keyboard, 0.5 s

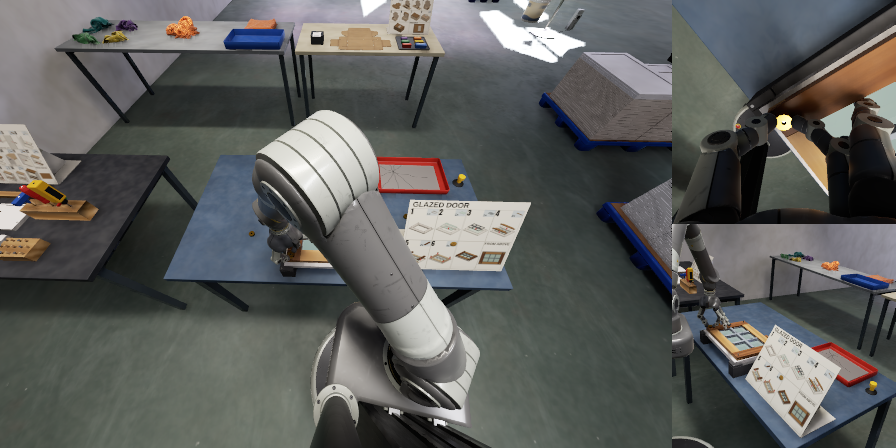R -170 757 363, -1 100 0, 60 1 80, 18, tips 0 -22 176, 30 102 174, 0 20 178, -30 94 176. Base. Head 11 57. Camera 1679, 0 84 54, 100 0 0

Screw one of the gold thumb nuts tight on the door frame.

> r1 e18 z7 thumb 0 -20 6 index 0 -6 4 middle 0 29 11
